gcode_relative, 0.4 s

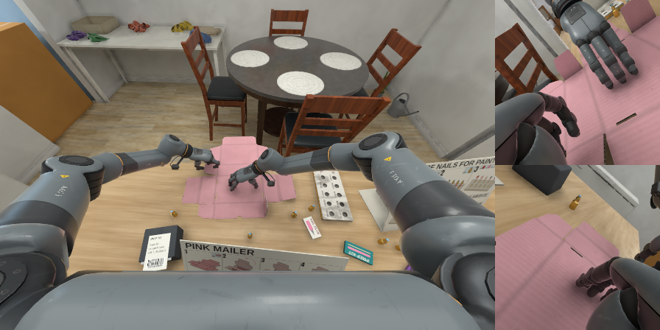R 495 17 17, 0 3 -100, -3 100 3, 96, tips 17 -10 122, 29 106 123, 6 107 125, -18 107 121. L 593 192 35, 3 -10 -99, -21 97 -10, 27, tips 17 -16 109, 27 -75 109, 6 -44 75, -13 -40 67. Base. Head 0 54. Camera 119 -1 719, 58 0 -81, 0 -100 0

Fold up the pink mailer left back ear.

T2 G91 G1 X-0.1 Y-6.1 Z8.8 A0.0 B0.0 C0.0 S21.0
T2 M100 (thumb) 0.6 -2.5 -1.7
